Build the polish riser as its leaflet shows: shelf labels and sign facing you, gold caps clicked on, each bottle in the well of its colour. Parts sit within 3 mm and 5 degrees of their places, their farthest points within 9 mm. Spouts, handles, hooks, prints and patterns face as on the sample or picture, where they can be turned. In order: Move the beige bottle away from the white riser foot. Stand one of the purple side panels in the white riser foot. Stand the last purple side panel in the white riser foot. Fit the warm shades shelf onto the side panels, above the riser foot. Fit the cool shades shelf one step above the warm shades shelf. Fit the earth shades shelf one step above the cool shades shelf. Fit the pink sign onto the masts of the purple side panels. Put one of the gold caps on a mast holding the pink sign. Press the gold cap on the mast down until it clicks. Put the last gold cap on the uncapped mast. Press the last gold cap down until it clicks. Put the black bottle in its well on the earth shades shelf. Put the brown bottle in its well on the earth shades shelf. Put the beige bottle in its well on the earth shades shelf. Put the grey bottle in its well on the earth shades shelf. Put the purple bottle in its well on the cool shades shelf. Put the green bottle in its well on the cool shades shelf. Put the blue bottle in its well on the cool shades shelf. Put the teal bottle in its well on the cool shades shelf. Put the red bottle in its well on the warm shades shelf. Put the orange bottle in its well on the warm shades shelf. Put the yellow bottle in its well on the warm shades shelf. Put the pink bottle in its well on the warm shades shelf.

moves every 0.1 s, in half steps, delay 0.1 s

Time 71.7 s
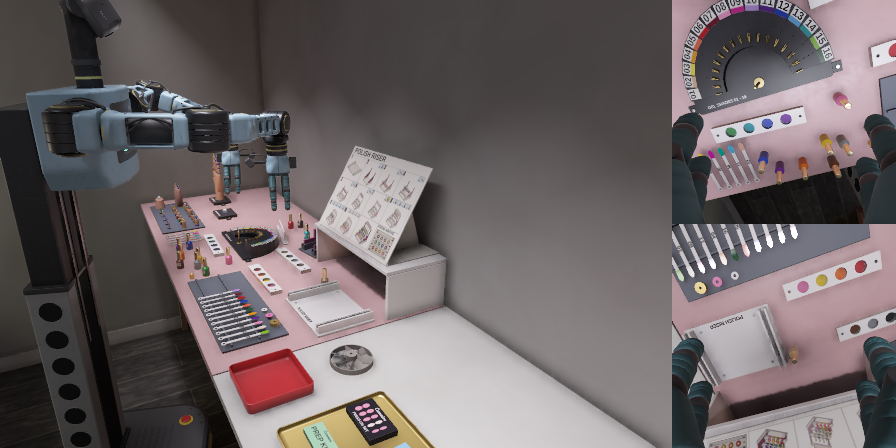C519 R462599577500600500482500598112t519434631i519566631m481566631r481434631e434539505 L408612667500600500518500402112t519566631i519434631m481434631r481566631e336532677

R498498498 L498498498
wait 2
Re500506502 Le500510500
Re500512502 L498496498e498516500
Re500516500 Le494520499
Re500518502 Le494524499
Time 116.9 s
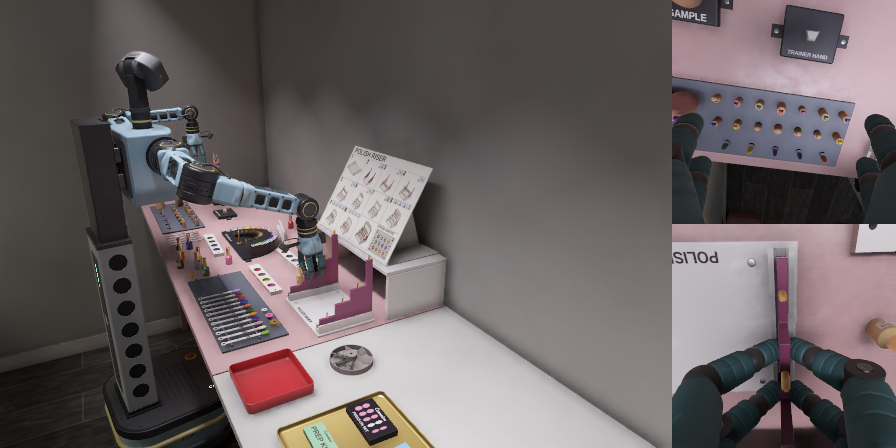C519 R485657573508599508454497589000t518492629i519508631m481509630r481493630e416577537 L344612771500600500558500419112t519566631i519434631m481434631r481566631e272564746

R498512498
R498518500
R498524500
R498522500
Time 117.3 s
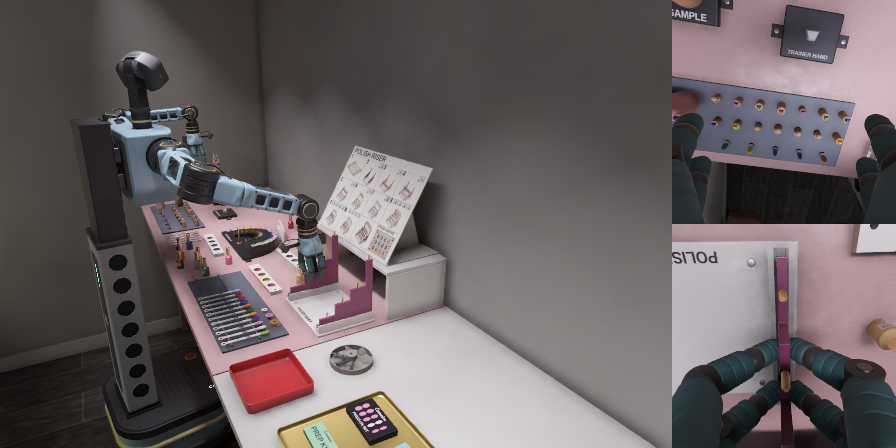C519 R485658573508599508454497589000t518492629i519508631m481509630r481493630e417577537 L343612771500600500558500419112t519566631i519434631m481434631r481566631e272564746

R500522500
Rt500534472m500454449
R500516498
R498510498
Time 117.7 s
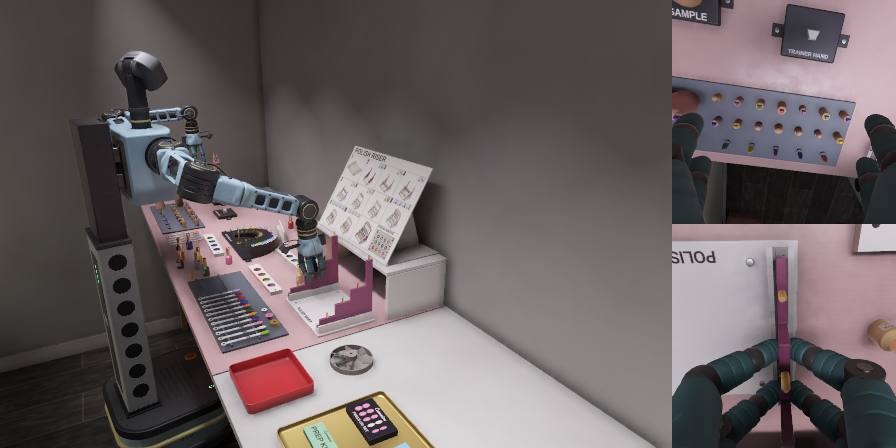C519 R485658573509599508454497589000t518492629i519508630m481508630r481493630e417576537 L343613771500600500558500419112t519566631i519434631m481434631r481566631e272564746

R498506498
R498504498
R498502498
hold
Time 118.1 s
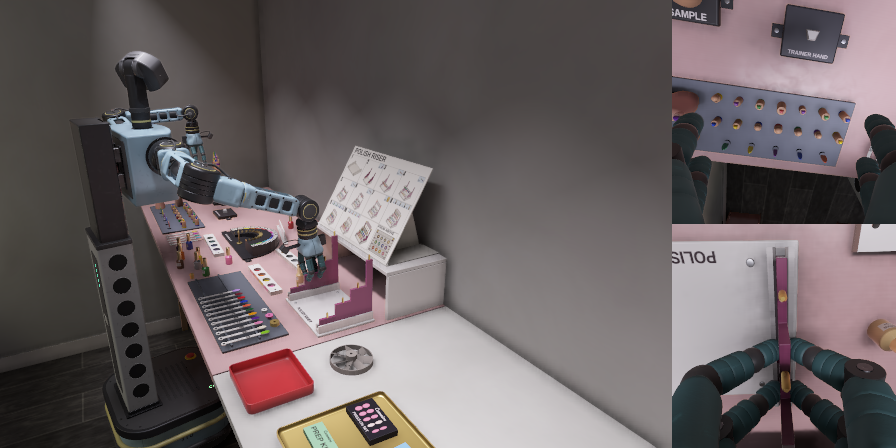C519 R485658573508599508454497589000t518492629i519508630m481509630r481493630e417577537 L343612771500600500558500419112t519566631i519434631m481434631r481566631e272564746

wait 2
Rt500520488i500468478m500469479r500531478
Rt500501500i500500499m500500499r500500499
Rt500498500i500502500m500502500r500498500
Rt500496500i500504500m500504500r500496500
Rt500490500i500510500m500509500r500489500
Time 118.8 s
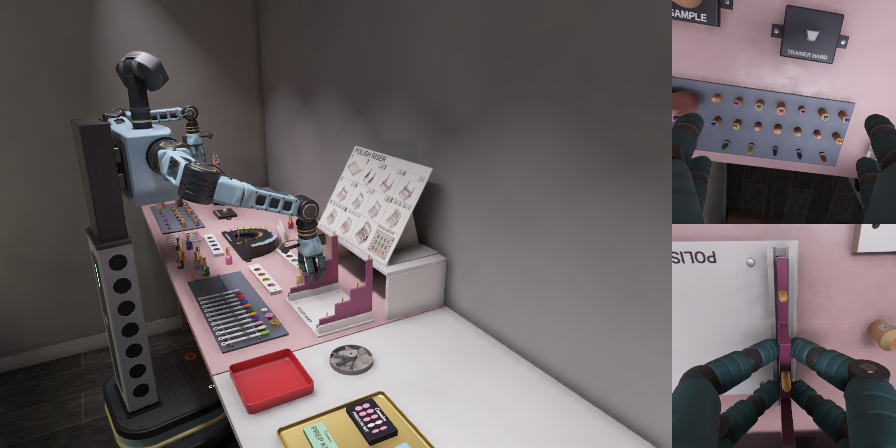C519 R485658573508599508454497589005t518490629i519511631m481511630r481490630e417576537 L344612771500600500558500419112t519566631i519434631m481434631r481566631e272564746

Rt500488501i500511500m500510500r500488500
Rt500493501i500508500m500507500r500491500
Rt500497501i500503500r500496500
hold
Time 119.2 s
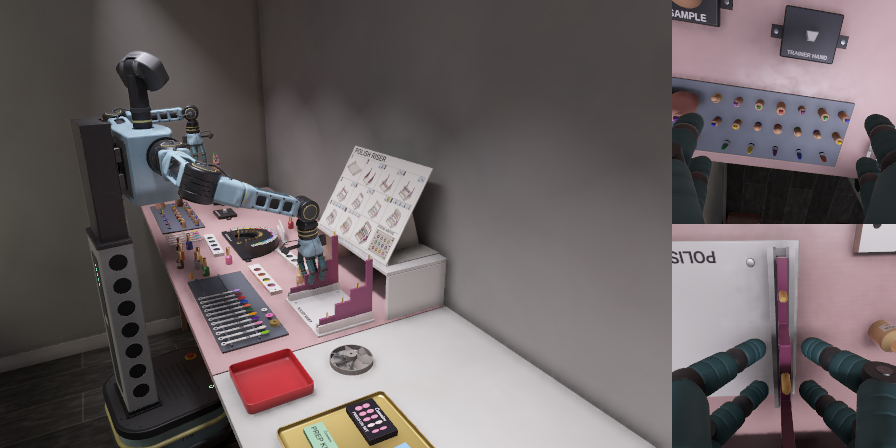C519 R485659573508599508454497589025t518479630i519521631m481520630r481479631e417577537 L344612771500600500558500419112t519566631i519434631m481434631r481566631e272564746

hold
R498478500t500493500i500507500m500507500r500493500
R498458500500498500500t500486500i500514500m500515500r500486500
R492446499498488502500
R480448500498474502500i500509500m500509500
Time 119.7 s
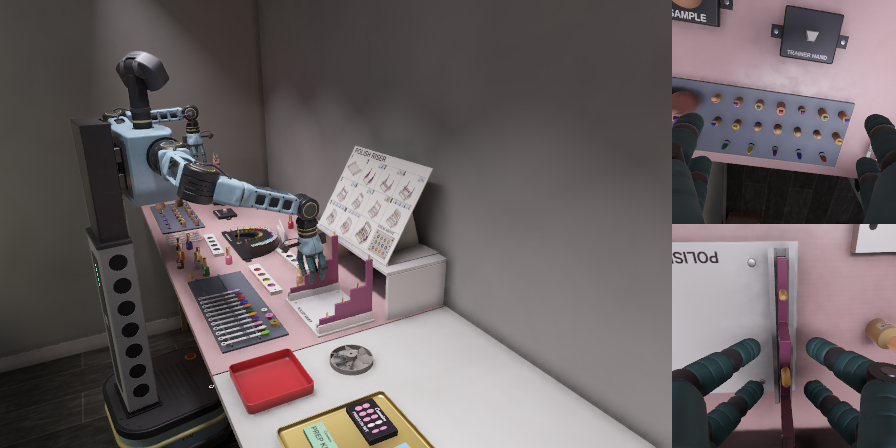C519 R485656573508599508454497588037t518473631i519526631m481526631r481473631e416576536 L344612771500600500558500419112t519566631i519434631m481434631r481566631e272564746

R446458499498454502500
R409468501498438504500e435504470
R377484517496420503500e425506469
R362500544494408503500e431506474
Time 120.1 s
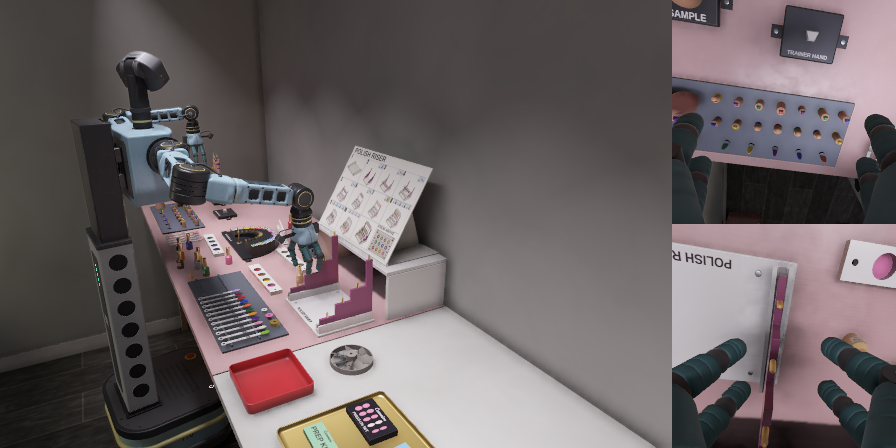C519 R478649573505600508436497577053t518465631i519535631m481535631r481465631e410576533 L344612771500600500558500419112t519566631i519434631m481434631r481566631e272564746

R366516578494396503500
R377528604492390503500
R396542612494388501500
R413552604494390501500
